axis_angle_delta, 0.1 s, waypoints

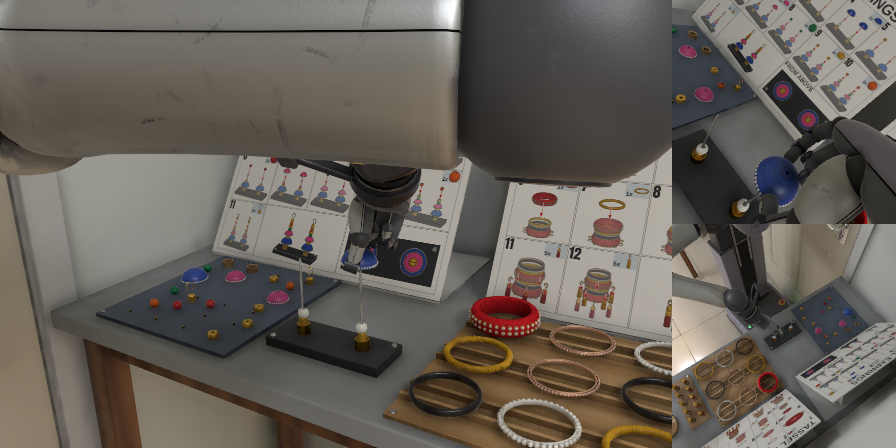R 441 -215 912, -4 25 -97, 99 14 -1, 21, tips 14 16 91, 14 62 92, 6 37 56, -8 35 50. Base. Camera -114 -461 1143, 86 42 -29, 43 -90 -3

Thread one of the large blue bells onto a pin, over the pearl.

position: 0.0 0.0 -1.8; rotation: 0.70 -0.29 0.65 0.5; gripper: 0.7; thumb: 0.0 0.3 -0.1; index: 0.1 -0.5 -0.1; middle: 0.0 0.0 0.0; ring: 0.0 0.0 0.0
base: 0.0 0.0 0.0
